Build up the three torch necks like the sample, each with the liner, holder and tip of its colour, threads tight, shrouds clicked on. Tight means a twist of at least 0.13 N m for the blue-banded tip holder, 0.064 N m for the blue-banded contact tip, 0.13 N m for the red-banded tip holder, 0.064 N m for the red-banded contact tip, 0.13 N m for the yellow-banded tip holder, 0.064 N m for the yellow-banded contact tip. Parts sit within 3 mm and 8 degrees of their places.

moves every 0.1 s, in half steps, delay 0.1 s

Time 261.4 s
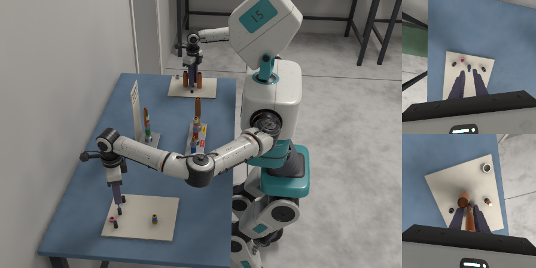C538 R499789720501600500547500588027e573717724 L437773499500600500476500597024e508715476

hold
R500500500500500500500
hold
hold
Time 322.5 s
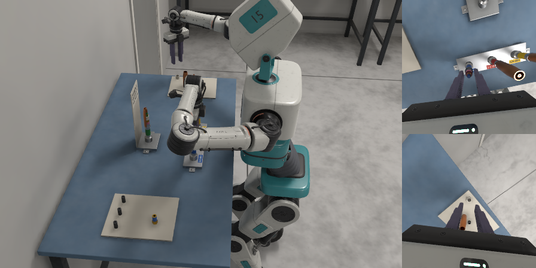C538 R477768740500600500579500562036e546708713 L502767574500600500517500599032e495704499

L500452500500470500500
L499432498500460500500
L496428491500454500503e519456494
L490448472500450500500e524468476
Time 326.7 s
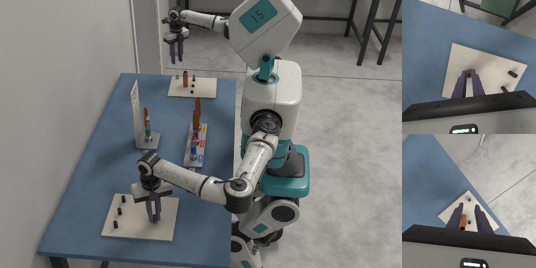C538 R477768740500600500579500562036e546708713 L469789490500600500406500466015e536721456

L509480525500472500500
L518470549498464501500
L528464571500458500500e488484508
L533460584500456500500
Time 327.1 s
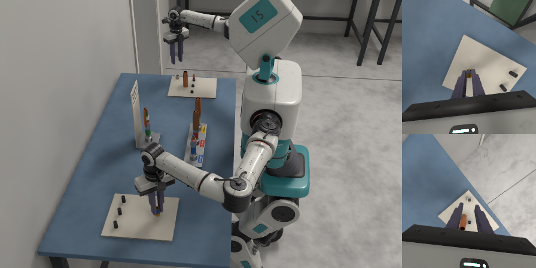C538 R477768740500600500579500562036e546708713 L472784498500600499416499446015e535720457

L535460587502456499500
L536462589502456499500
L536460589502456499500
L536460589501456497500e453468532
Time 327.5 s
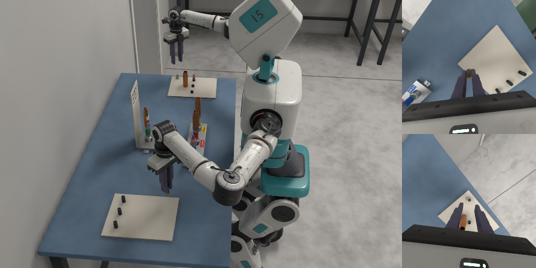C538 R477768740500600500579500562036e547708713 L480775517499600500438499421015e529716460

L535460592501456497500e451458537
L535460592500454500500
L536462589500454500500
L536462589502456499500
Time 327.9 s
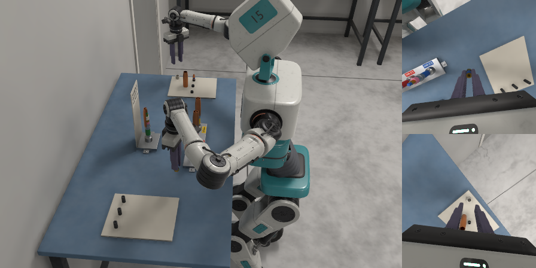C538 R477768740500600500579500562036e546708713 L488766537500600499469499405015e518708468

L534460590502456499500
L536460589502456499500
L536462589502454499500e467446572
L534464586502454499500e474444573
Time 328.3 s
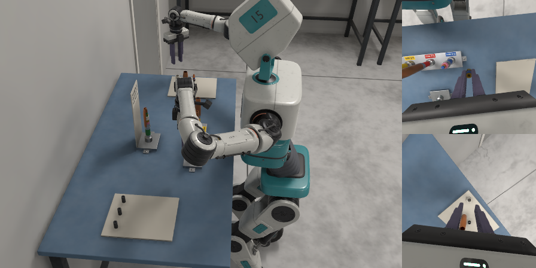C538 R477768740500600500579500562036e546708713 L495757557500600499502499400015e508698482

L531468578502456499500
L523476560502458499500
L515486537502462499500
L507496521502472499500
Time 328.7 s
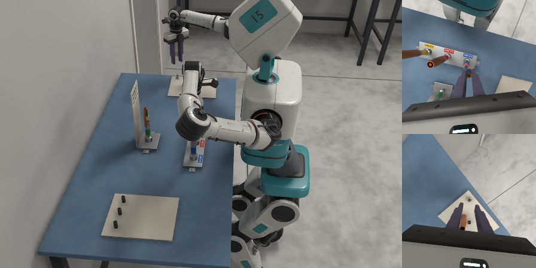C538 R477768740500600500579500562036e546708713 L501751572500600499534499406015e503688497

L502500510501482502500
L501502502
L500502500500498500500
hold
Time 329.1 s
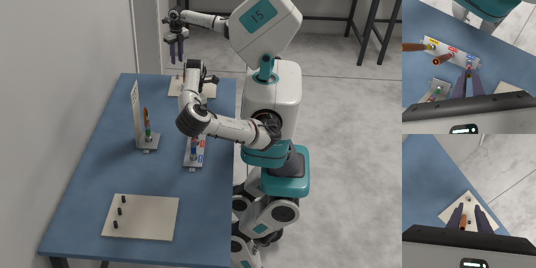C538 R477768740500600500579500562036e546708713 L502751574500600500545500411015e503685499

hold
hold
L499514498
L499528498
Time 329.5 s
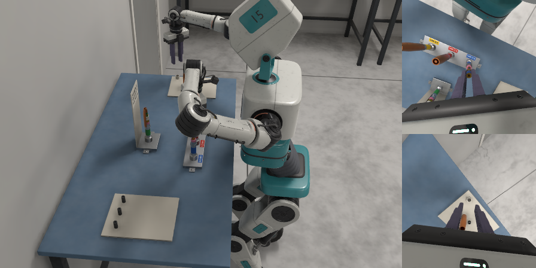C538 R477768740500600500579500562036e546708713 L502752574500600500545500411015e503686499

L500528500
L500522500
L500516500
L500510500
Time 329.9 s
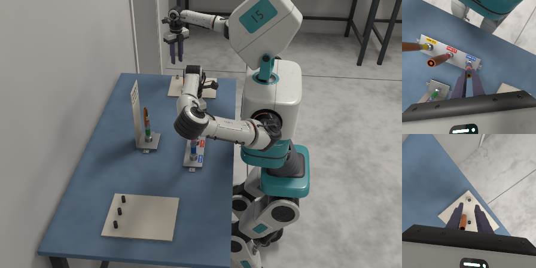C538 R477768740500600500579500562036e546708713 L502757574500600500545500411015e502688499

L500506500
hold
hold
hold
L500506500
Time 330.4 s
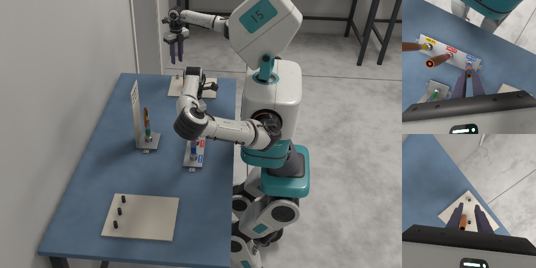C538 R477768740500600500579500562036e546708713 L502758574500600500545500411015e501689499

L500512500500504500500
L500510500500530500500
L500504500500560500500
L499502498500584500500e493516499
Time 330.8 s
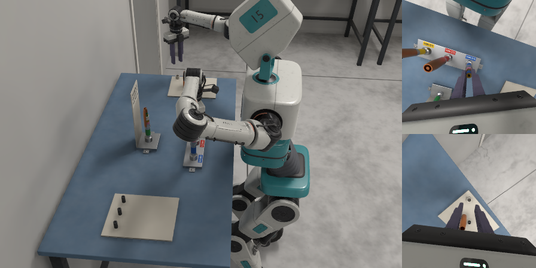C538 R477768740500600500579500562036e546708713 L502760574500600500530500405015e500690499

L499502498500600500500
L499502498500606500500
L499502498500606500500
L499502498500604500500
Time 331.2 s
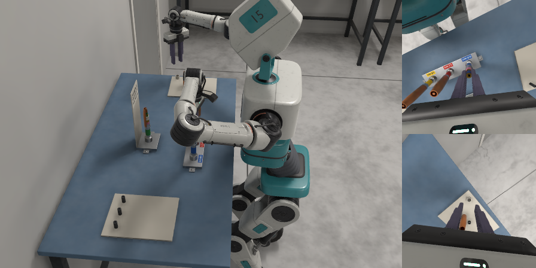C538 R477768740500600500579500562036e547708713 L502760574500600500457500410015e498694499

L499502498500604500500e494518501
L499502498500606500500
L499502498500606500500
L499502498500606500500
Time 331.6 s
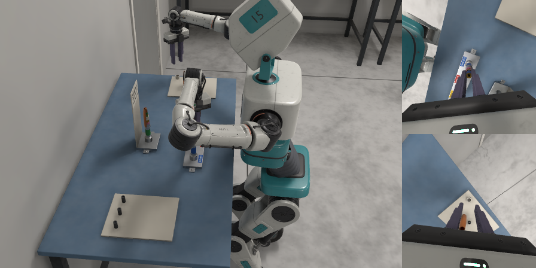C538 R477768740500600500579500562036e546708713 L502760574500600500405500468015e496699500

L499502498500606500500
L499502498500604500500e495516502
L499502498500604500500
L499502498500606500500
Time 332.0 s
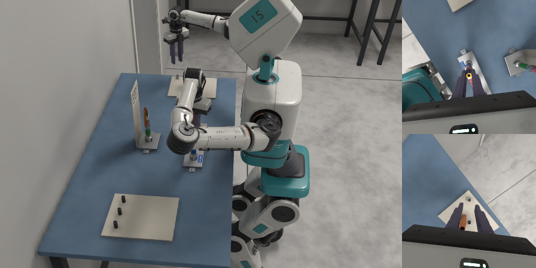C538 R477768740500600500579500562036e546708713 L502760574500600500411500546015e495704500

L499502498500606500500
L499502498500604500500
L499502498500604500500e498508501
L499502498500604500500e503492497
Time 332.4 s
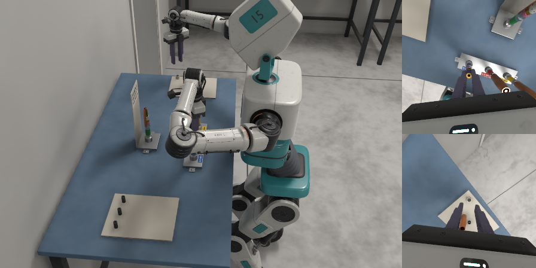C538 R477768740500600500579500562036e546708713 L502760574500600500472500596015e493709501

L499502498500604500500
L499504498500604500500e499506503
L499502498500606500500e503494497
L499502498500606500500
